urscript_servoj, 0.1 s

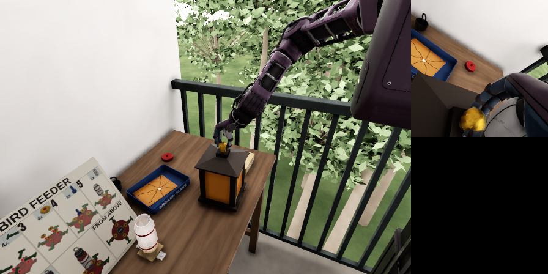R joints 68 41 -118 107 17 -67 115, 452 -157 994, -1 1 -100, 96 -27 -1, 22, tips 13 22 104, 20 57 105, 5 56 105, -9 36 47, -18 35 43. Torso joints 920. Base. Camera 131 436 1450, 47 -71 -53, -84 -54 -4
servoj([1.1926, 0.7183, -2.0577, 1.8695, 0.2995, -1.1740, 2.0033])
rq_move(184)
set_thumb([0.013, 0.022, 0.104])
set_index([0.020, 0.057, 0.105])
set_middle([0.005, 0.056, 0.105])
set_ring([-0.009, 0.036, 0.047])
set_little([-0.018, 0.035, 0.043])
set_torso([0.920])
set_base([0.000, 0.000, 0.0000])

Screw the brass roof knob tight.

servoj([1.2248, 0.5698, -2.0781, 1.7921, 0.5379, -1.4207, 2.3686])
rq_move(231)
set_thumb([0.016, 0.042, 0.098])
set_index([0.019, 0.047, 0.102])
set_middle([0.005, 0.049, 0.102])
set_ring([-0.009, 0.035, 0.047])
set_base([0.000, 0.000, -0.0003])
